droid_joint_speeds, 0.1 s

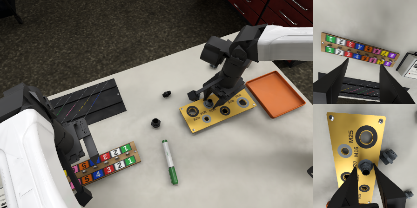R joints 25 31 86 63 90 108, 420 -89 33, 0 0 -100, 99 12 0, 40. L joints -6 29 69 81 93 -9, 415 351 115, 1 5 -100, 5 100 5, 75. Camera 241 217 612, 42 -23 -88, -52 -85 -3

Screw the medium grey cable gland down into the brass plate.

[0.00, 0.38, -0.63, 0.20, 0.00, -2.10, 0.47, 0.00, 0.00, 0.00, 0.00, 0.00, 0.00, 0.00]
